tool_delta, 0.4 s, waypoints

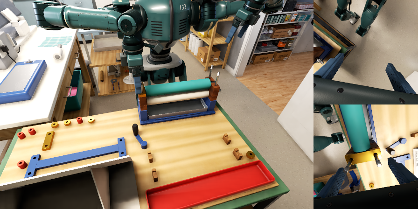R -78 350 529, 0 100 0, 20 0 -98, 95. L 351 271 771, -17 97 19, 75 0 66, 94. Base. Camera 548, 0 66 75, 100 1 0

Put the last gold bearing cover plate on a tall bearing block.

R343525554500501498500 L522510506500500500500
